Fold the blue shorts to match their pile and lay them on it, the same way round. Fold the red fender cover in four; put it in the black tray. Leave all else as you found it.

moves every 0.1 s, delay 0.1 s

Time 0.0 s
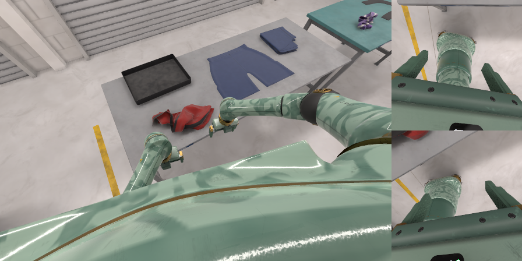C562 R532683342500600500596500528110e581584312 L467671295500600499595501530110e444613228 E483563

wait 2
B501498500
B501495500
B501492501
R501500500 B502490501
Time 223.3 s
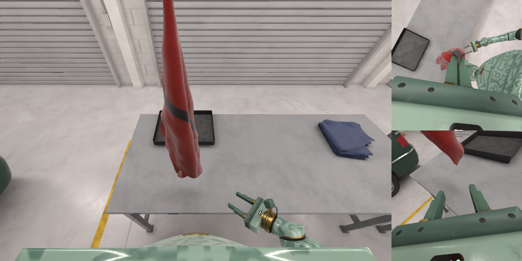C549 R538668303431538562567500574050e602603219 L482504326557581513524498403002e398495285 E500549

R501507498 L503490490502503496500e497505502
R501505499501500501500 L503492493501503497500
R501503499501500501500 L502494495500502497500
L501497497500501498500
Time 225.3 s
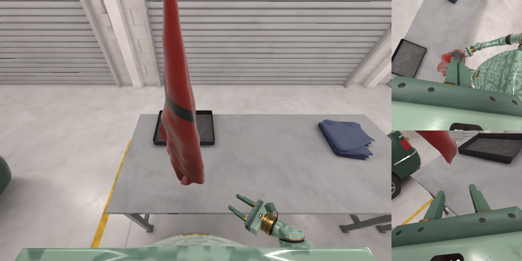C549 R538672302430534562566500575050e597605217 L483499322563577511518500402002e397497285 E500549

hold
hold
hold
hold
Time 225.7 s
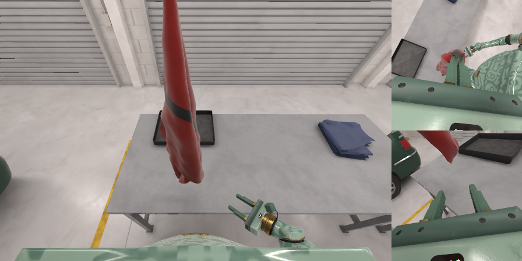C549 R538672302430534562566500575050e597605217 L483499322563577511518500402002e397497285 E500549

hold
hold
hold
hold
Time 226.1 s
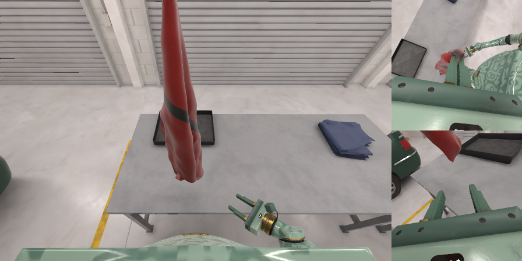C549 R538672302430534562566500575050e597605217 L483499322563577511518500402002e397497285 E500549

hold
hold
hold
hold
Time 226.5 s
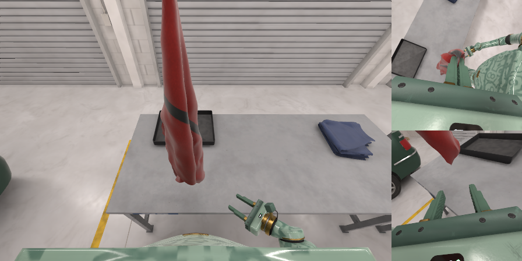C549 R538672302430534562566500575050e597605217 L483499322563577511518500402002e397497285 E500549

hold
hold
hold
hold
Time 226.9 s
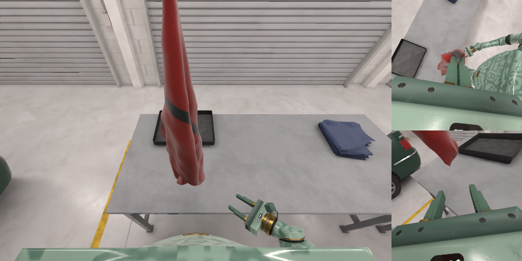C549 R538672302430534562566500575050e597605217 L483499322563577511518500402002e397497285 E500549

hold
hold
hold
hold
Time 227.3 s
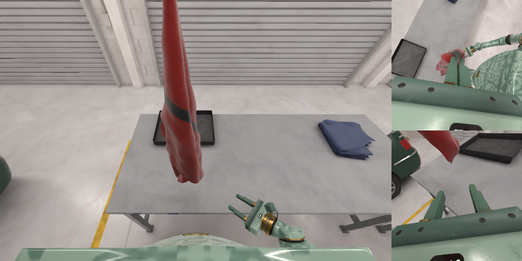C549 R538672302430534562566500575050e597605217 L483499322563577511518500402002e397497285 E500549

hold
hold
hold
hold
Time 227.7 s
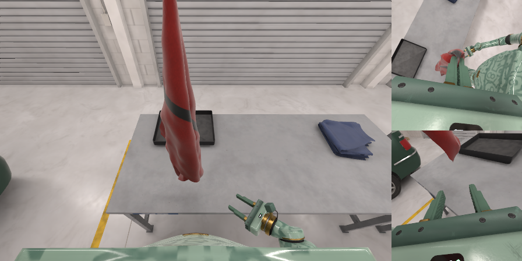C549 R538672302430534562566500575050e597605217 L483499322563577511518500402002e397497285 E500549

hold
hold
hold
hold
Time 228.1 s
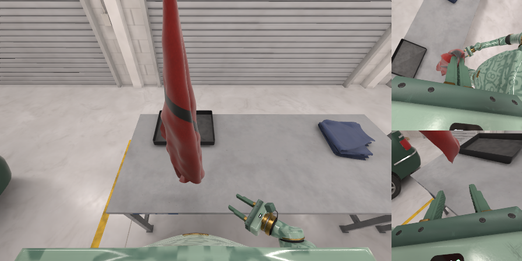C549 R538672302430534562566500575050e597605217 L483499322563577511518500402002e397497285 E500549

hold
L500499500
hold
hold
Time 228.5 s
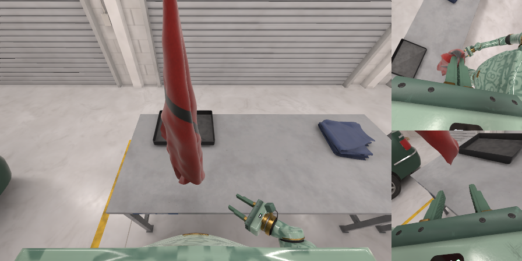C549 R538672302430534562566500575050e597605217 L483499322563577511518500402002e397497285 E500549

hold
hold
hold
hold
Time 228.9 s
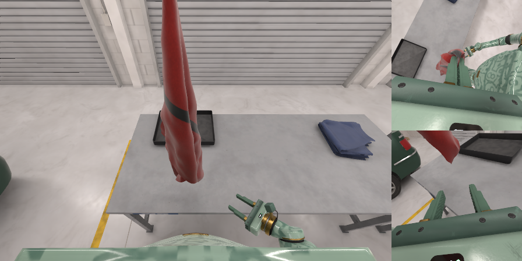C549 R538672302430534562566500575050e597605217 L483499322563577511518500402002e397497285 E500549

hold
hold
hold
hold
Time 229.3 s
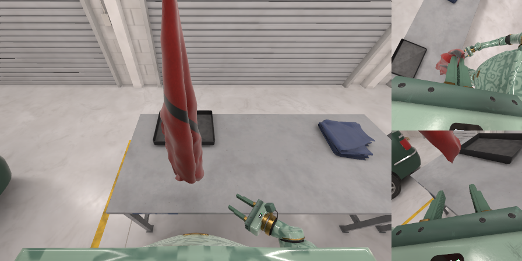C549 R538672302430534562566500575050e597605217 L483499322563577511518500402002e397497285 E500549

hold
hold
hold
hold
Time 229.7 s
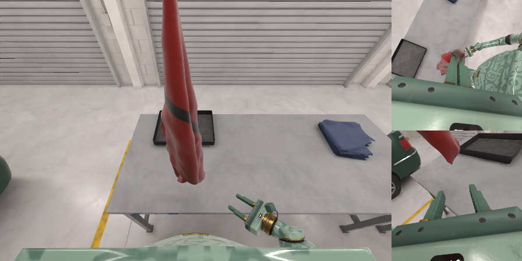C549 R538672302430534562566500575050e597605217 L483499322563577511518500402002e397497285 E500549

hold
hold
hold
hold
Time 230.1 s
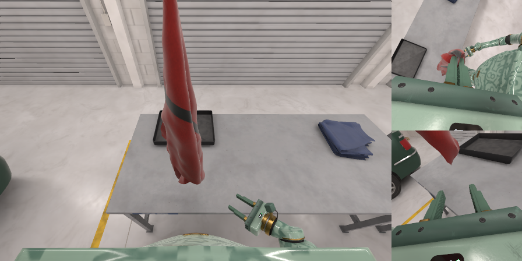C549 R538672302430534562566500575050e597605217 L483499322563577511518500402002e397497285 E500549

hold
hold
hold
hold
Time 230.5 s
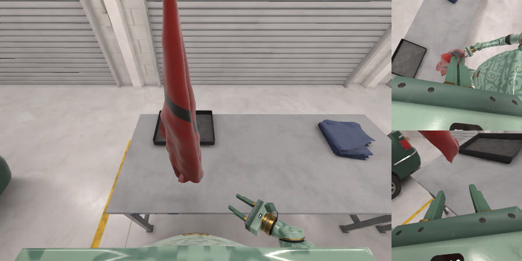C549 R538672302430534562566500575050e597605217 L483499322563577511518500402002e397497285 E500549

hold
hold
hold
R491499504500503500500
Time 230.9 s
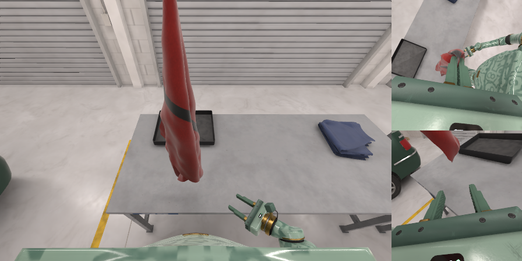C549 R538672302430534562566500575050e597605217 L483499322563577511518500402002e397497285 E500549

R481498508501507501500
R472496512501511501500
R466495515501513500500
R463495517501514500500
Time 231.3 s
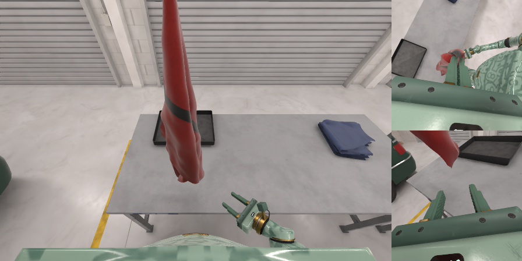C549 R531671305436533569573500568050e590609215 L483499322563577511518500402002e397497285 E500549

R464495516501514501500
R467496515500513501500
R471496513500511500500
R477497510501509500500
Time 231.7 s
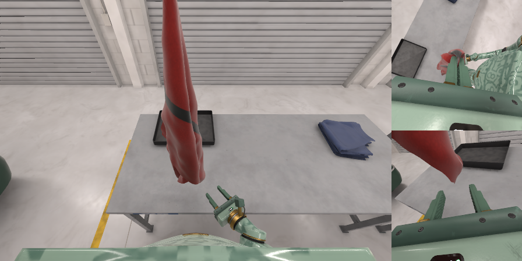C549 R516669313451532581586500552050e568614212 L483499322563577511518500402002e397497285 E500549

R483498506501507501500
R491498503
hold
hold
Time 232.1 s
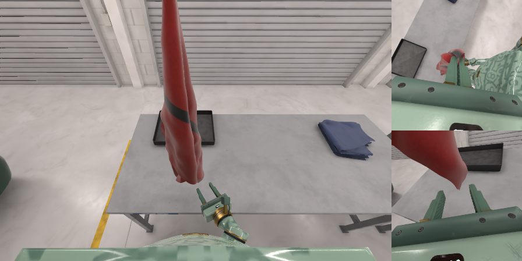C549 R508668316459530586590500543050e553614211 L483499322563577511518500402002e397497285 E500549

R501500500
hold
hold
hold
